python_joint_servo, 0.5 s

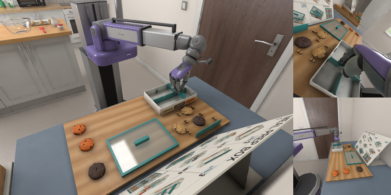R joints -15 93 178 -37 -100 107, 711 61 69, 10 -1 -100, -7 -100 0, 0, tips 15 40 122, 24 55 121, 6 54 123, -8 31 78, -18 32 70. Torso joints 612. Base. Camera 1093 -429 511, -62 47 -63, 60 80 0
arm.servo_j([-0.268, 1.624, 0.178, -0.650, -1.741, 1.866])
arm.gripper.move(0.000)
arm.move_thumb(0.015, 0.040, 0.122)
arm.move_index(0.024, 0.055, 0.121)
arm.move_middle(0.006, 0.054, 0.123)
arm.move_ring(-0.008, 0.031, 0.078)
arm.move_little(-0.018, 0.032, 0.070)
torso.move(0.612)
base.move(0.000, 0.000, 0.000)

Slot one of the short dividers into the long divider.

arm.servo_j([-0.261, 1.633, 0.188, -0.634, -1.783, 1.826])
arm.move_thumb(0.016, 0.051, 0.117)
arm.move_index(0.023, 0.049, 0.119)
arm.move_middle(0.006, 0.049, 0.120)
arm.move_ring(-0.008, 0.029, 0.070)
arm.move_little(-0.016, 0.030, 0.063)
